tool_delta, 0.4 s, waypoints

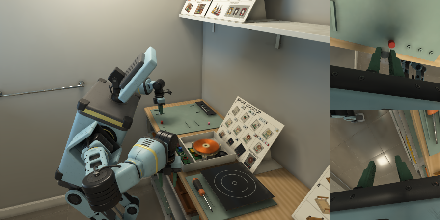R -18 705 807, -1 100 1, 100 1 1, 44. L -63 760 1627, 1 100 0, 29 0 -96, 18. Base. Camera 855, -2 42 91, 100 4 0

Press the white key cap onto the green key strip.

R500500500 L498648494500500500482 B500500500
